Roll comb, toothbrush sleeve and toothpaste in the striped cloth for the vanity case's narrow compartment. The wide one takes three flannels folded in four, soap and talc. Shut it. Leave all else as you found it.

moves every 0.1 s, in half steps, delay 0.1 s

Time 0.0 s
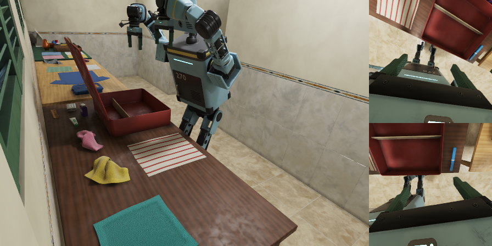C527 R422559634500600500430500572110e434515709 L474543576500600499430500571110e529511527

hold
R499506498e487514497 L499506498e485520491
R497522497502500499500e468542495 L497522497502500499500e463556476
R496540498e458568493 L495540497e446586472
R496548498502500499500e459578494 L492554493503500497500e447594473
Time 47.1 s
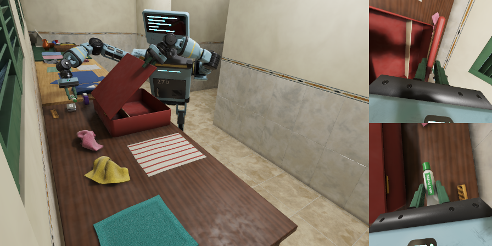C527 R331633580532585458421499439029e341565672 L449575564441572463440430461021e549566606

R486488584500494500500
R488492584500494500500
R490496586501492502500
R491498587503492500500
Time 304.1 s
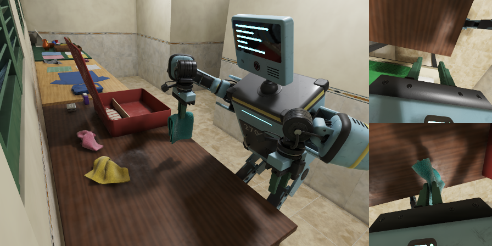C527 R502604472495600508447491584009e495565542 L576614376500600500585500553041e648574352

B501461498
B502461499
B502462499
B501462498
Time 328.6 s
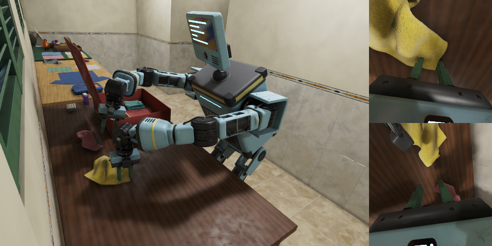C527 R420628470477597491410476463039e451583549 L446662432494600498590506543032e525596424

L500504500500500500497
hold
L500504500500500500497
hold
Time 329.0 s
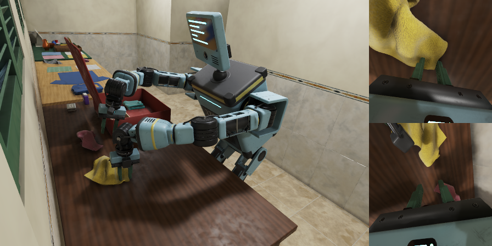C527 R420628470477597491410475463039e451583549 L446662432494600497590506543027e525596424

L499506498500500500497
hold
L502504499500500500497
hold
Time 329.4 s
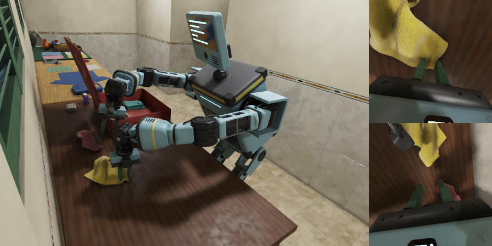C527 R420628470477597491410475463039e451583549 L446662432494600498590506543021e525596425

L499506498499500498497
hold
L502504499500500500497
hold
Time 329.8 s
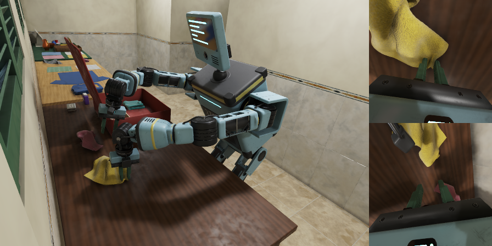C527 R420628470477597491410475463039e451583549 L446662432495600497590506542016e525596425

L500506497500500500497
hold
L500504500500500500497
hold
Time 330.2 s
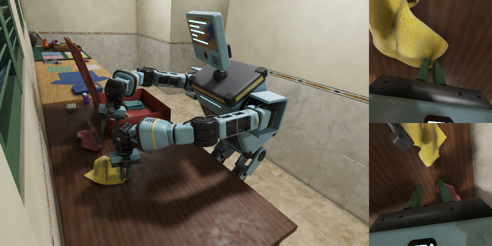C527 R420628470477597491410475463039e451583549 L446662432494600498590506542010e525596424

L499504498499500498497
hold
hold
hold
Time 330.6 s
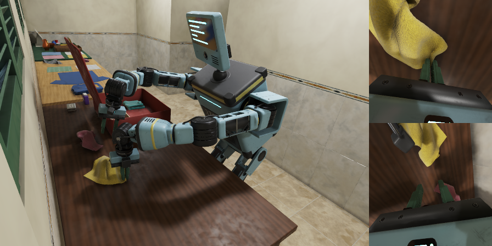C527 R420628470477597491410475463039e451583549 L446662432495600497590506542006e525596425

L502504499500498500497
hold
L500504500500500500500
hold
R501500502 L502496499
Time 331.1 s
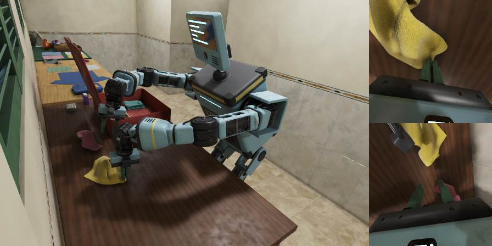C527 R420628470477597491410475463039e451583549 L446662432494600497590506542004e525596425

R506500508499500498500 L500478500498498501500
R514500514496500498500 L501454502498498504500e510464490
R521500519493500498500 L502432506496498508500
R527500524492500496500 L504422505495496509500
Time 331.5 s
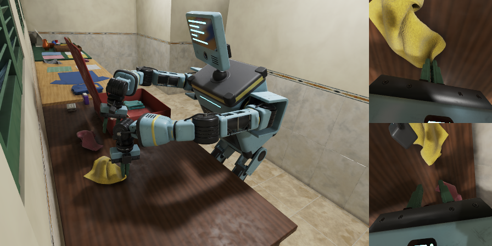C527 R422628472478597489410475464039e450583552 L446655432492600496590509543004e526592423

R531500532491502492500 L505422506493496508500
R533500535488502492500 L503422507491496508500
R537500537488502492500 L505422509488496510500e512444498
R539498535488502492500 L508422509486498509500
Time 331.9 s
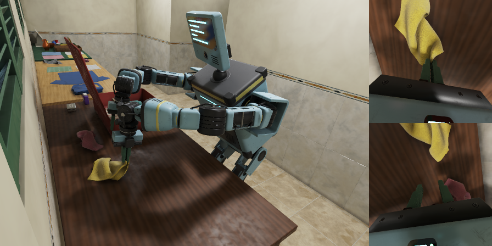C527 R429629478482597481409477467039e447584563 L447638434485598490588518545004e530582420

R539498533487504490500e493504555 L509422508485498510500
R540498527487504490500 L512424508486498511500
R539500523486502489500 L516426507486498511500
R538500521484502487500 L521424506486500511500
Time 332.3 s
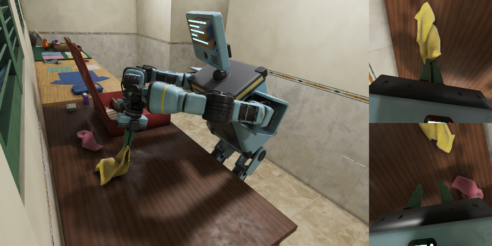C527 R438628485488595472406480471039e445586575 L450621436478595479585529544004e534570420

R536498519484502487500 L522424508483500511500e528450500
R535498518484502487500 L526428507483500511500e528448503
R534500516484502487500 L529428507484500513500e534450501
R534498516481502487500 L531428506484500513500e536454499
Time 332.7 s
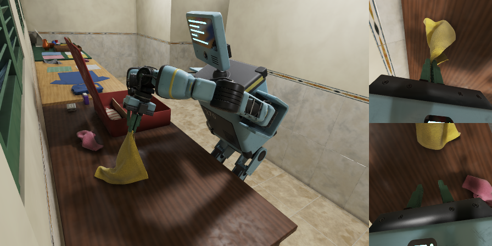C527 R446628489496592460404485475039e445589585 L455605437469590469582542539004e540559419

R535498515481502487500 L532430508484500513500
R535496515480500485500 L534430511487502513500e531476490
R537498514480500485500 L538432508487502513500e530486486
R536496509479500486500 L541434506487500513500e529492485
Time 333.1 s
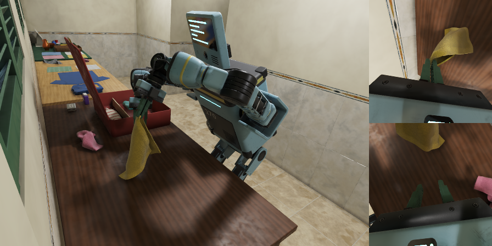C527 R454628492505585447403492477039e446593595 L463589439460583460577553534004e547551418

R538496505479500486500 L543434506486500514500e531486488
R538496503479500486500 L544438503487500513500
R537496498480500488500 L544444503489500512500
R532498498481500490500 L538456503492500509500
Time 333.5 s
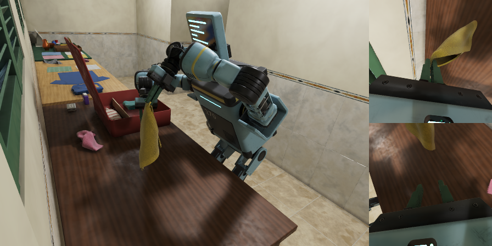C527 R462627493512574434402497479039e449598604 L472575440453574453571564529004e554548416

R524498498485500491500 L530466502493500508500
R516498500491500495500 L518478501495500507500e512500493
L508490501
hold
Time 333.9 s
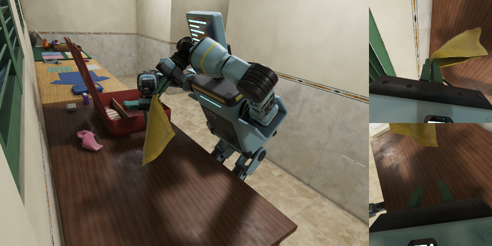C527 R467626492516567428402500479039e450601608 L478569441448569450568569526004e560545414

hold
hold
hold
hold
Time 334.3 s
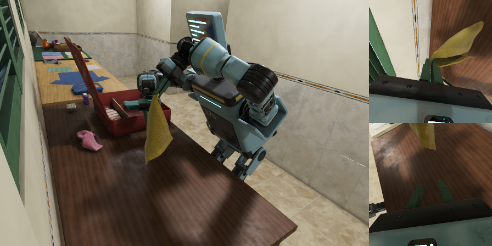C527 R467626492516567428402500479039e450601608 L478569441448569450568569526004e560546414

hold
hold
hold
hold
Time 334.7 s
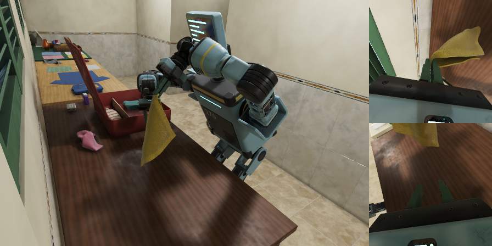C527 R467626492516567428402500479039e450601608 L478569441448569450568569526004e560546414

hold
hold
hold
hold
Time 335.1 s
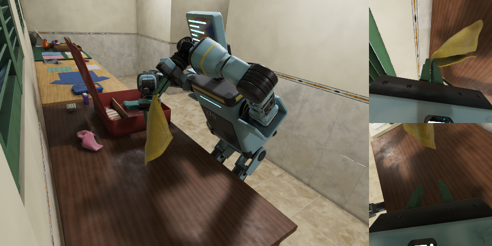C527 R467626492516567428402500479039e450601608 L478569441448569450568569526004e560546414

hold
hold
hold
hold
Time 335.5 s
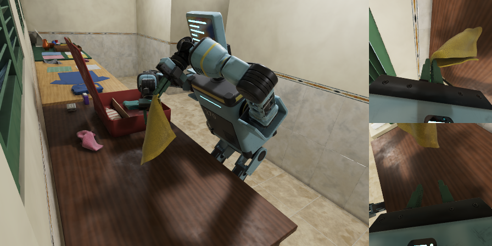C527 R467626492516567428402500479039e450601608 L478569441448569450568569526004e560546414

hold
hold
hold
hold
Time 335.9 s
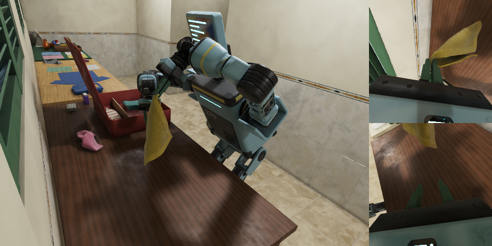C527 R467626492516567428402500479039e450601608 L478569441448569450568569526004e560546414

hold
hold
hold
hold
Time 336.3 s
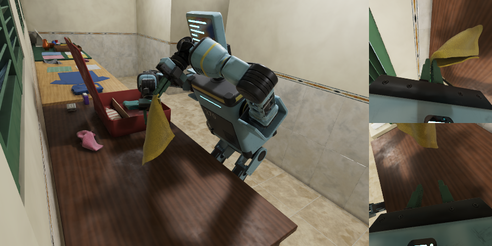C527 R467626492516567428402500479039e450601608 L478569441448569450568569526004e560546414

hold
hold
hold
hold
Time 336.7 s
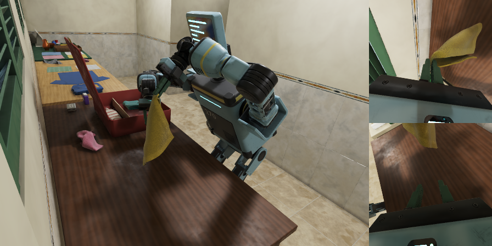C527 R467626492516567428402500479039e450601608 L478569441448569450568569526004e560546414

hold
hold
hold
hold
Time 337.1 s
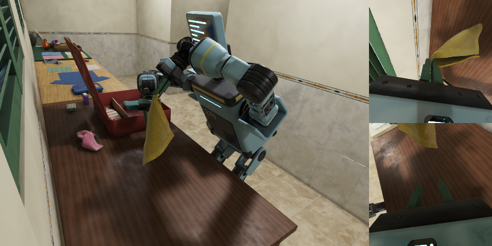C527 R467626492516567428402500479039e450601608 L478569441448569450568569526004e560546414

hold
hold
hold
hold
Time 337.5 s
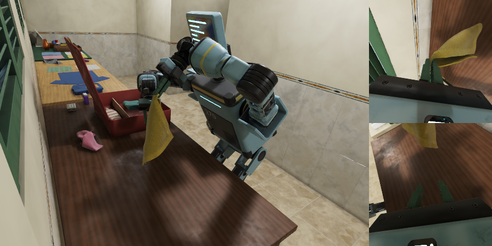C527 R467626492516567428402500479039e450601608 L478569441448569450568569526004e560546414

hold
hold
hold
hold
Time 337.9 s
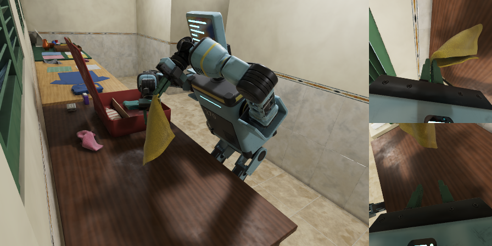C527 R467626492516567428402500479039e450601608 L478569441448569450568569526004e560546414

hold
hold
hold
hold
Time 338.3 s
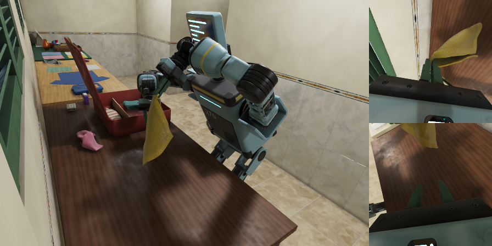C527 R467626492516567428402500479039e450601608 L478569441448569450568569526004e560546414

hold
hold
hold
hold
